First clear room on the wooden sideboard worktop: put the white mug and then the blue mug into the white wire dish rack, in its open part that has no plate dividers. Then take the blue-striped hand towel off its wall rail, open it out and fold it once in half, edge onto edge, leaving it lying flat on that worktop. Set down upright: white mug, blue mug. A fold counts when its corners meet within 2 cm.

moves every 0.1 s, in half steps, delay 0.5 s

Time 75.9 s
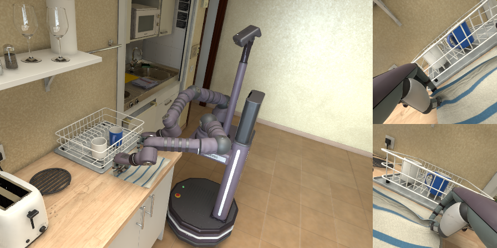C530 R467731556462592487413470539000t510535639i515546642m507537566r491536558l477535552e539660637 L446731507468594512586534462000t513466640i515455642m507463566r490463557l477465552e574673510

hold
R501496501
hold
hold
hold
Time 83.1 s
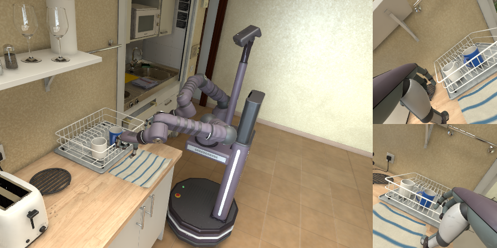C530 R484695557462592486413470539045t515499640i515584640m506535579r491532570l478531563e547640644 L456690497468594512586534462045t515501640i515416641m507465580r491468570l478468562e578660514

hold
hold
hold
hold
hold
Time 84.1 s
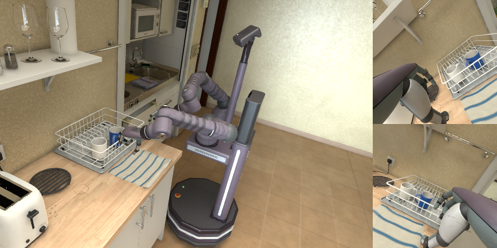C530 R488688557462592487413470539045t515499640i515584640m506535579r491532570l478531563e549636645 L459683495469594512586534462046t515501640i515416641m507465580r491468570l478468562e578658515

done
